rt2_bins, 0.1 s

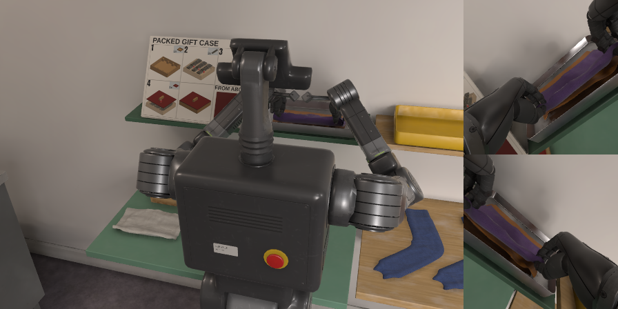R 638 -96 1142, 32 0 -95, 94 10 32, 0, tips 16 40 123, 20 55 125, 4 53 124, -12 49 121, -27 51 109. L 639 95 1142, 32 0 -95, -94 11 -32, 0, tips 15 -44 122, 21 -57 125, 4 -56 124, -13 -53 121, -28 -55 109. Base. Camera -716 -196 1788, 82 28 -50, 30 -95 -5

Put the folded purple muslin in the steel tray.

0 128 128 129 127 130 128 230 128 116 130 129 138 129 128 137 129 128 137 128 127 136 128 128 128 129 128 132 128 227 127 141 130 128 119 129 128 120 129 128 121 128 127 123 128 128 128 128
